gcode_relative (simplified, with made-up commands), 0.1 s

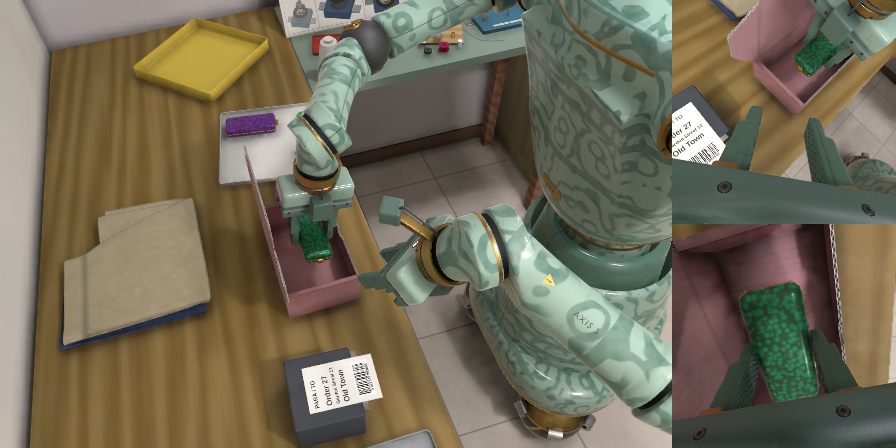R 603 -10 79, 15 0 -99, -99 -2 -15, 47. L 546 168 193, 39 -55 -74, -82 -58 0, 40. Base. Camera 691 593 824, -14 -63 -77, -96 28 -6

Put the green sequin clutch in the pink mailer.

T1 G91 G1 X1.5 Y0.4 Z-12.3 A0.0 B0.0 C0.0 S42.2
